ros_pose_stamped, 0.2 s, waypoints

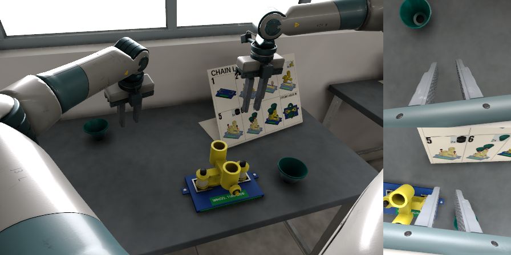R 541 -317 208, 0 0 -100, -33 -94 0, 30. L 752 17 162, 33 -1 -94, -3 -100 0, 36. Camera 116 246 638, 63 -48 -61, -59 -81 3
right_pose: {position: {x: 0.5412, y: -0.3166, z: 0.2081}, orientation: {x: 0.986, y: -0.168, z: 0.002, w: 0.001}}
right_gripper: {position: 0.0299}
left_pose: {position: {x: 0.7516, y: 0.0166, z: 0.1616}, orientation: {x: 0.986, y: -0.013, z: 0.169, w: 0.002}}
left_gripper: {position: 0.0358}

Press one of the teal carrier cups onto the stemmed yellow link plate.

right_pose: {position: {x: 0.5411, y: -0.3169, z: 0.2080}, orientation: {x: 0.986, y: -0.168, z: 0.002, w: 0.001}}
left_pose: {position: {x: 0.8330, y: 0.0536, z: 0.1658}, orientation: {x: 0.974, y: -0.004, z: 0.225, w: -0.001}}
